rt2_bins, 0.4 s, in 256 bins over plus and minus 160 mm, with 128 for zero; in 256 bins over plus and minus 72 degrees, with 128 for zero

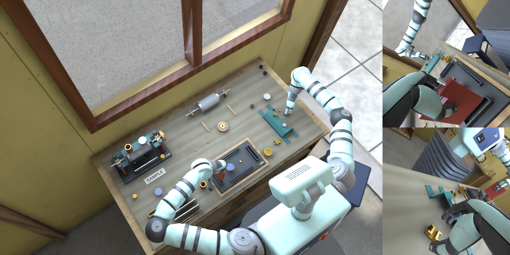R 491 -418 56, 0 1 -100, -53 85 1, 43, tips 13 12 105, 20 67 106, 5 67 105. L 409 88 137, 9 0 -100, -1 100 0, 6, tips 13 -29 104, 20 -47 105, 5 -47 105. Base. Camera 45 435 1609, 37 -22 -90, -55 -83 -3

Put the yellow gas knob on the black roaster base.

0 128 128 123 128 128 128 119 128 128 128 128 128 128 128 128 128 128 128 121 128 128 128 255 128 128 128 128 128 128 128 128 128 128 128 128
